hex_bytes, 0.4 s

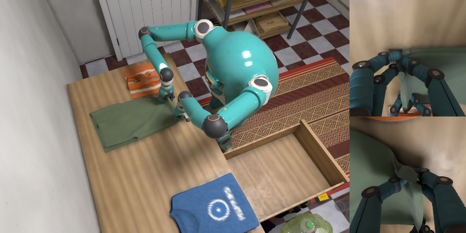R -83 1284 858, -7 100 -3, 90 7 43, 0, tips 0 -8 142, 12 8 145, -12 8 145. L -10 1276 736, -15 98 9, -89 -10 -44, 0, tips 0 -3 143, 12 -19 143, -12 -7 148. Base. Camera 2103, -2 86 50, 100 2 0

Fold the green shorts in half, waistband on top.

7FF7A96FF7FF7D3803FFF80080C7FC8008008008008008007E286873182D8337FBFED800800800800800800800800800800800800
